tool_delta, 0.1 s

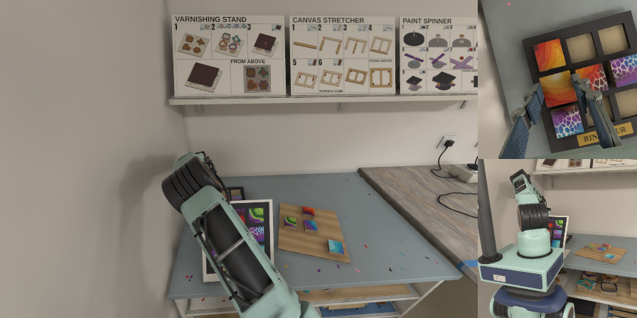R -145 639 695, 5 94 34, 100 -7 6, 51. Base. Camera 1585, 0 52 85, 100 0 0

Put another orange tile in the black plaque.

R496499510501500500490 B500500500
